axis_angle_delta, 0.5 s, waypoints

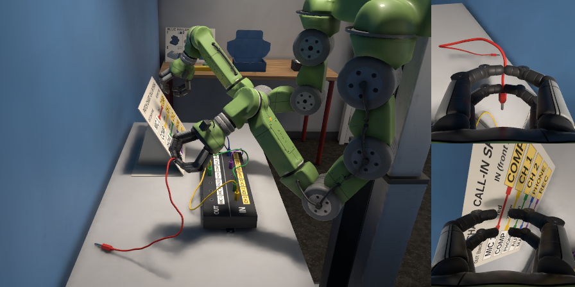R 551 -434 258, 45 -21 -87, -87 -31 -38, 15, tips 18 -16 130, 18 16 131, -18 16 130, -18 -16 131. L 502 92 227, 78 23 -59, 57 -66 49, 0, tips 18 8 131, 18 -6 131, -18 -8 130, -18 8 130. Base. Camera 452 921 678, -6 -90 -43, -100 5 3

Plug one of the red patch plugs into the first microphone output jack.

right position: 0.0 0.0 0.0; gripper: 1.5; thumb: 0.0 0.0 0.0; index: 0.0 0.0 0.0; middle: 0.0 0.0 0.0; ring: 0.0 0.0 0.0
left position: -7.7 -7.2 -0.8; rotation: 0.74 -0.47 -0.48 29.3; thumb: 0.0 -1.0 -0.7; index: 0.0 1.5 -1.0; middle: 0.0 1.5 -0.9; ring: 0.0 -1.4 -0.9
base: 0.0 0.0 0.0
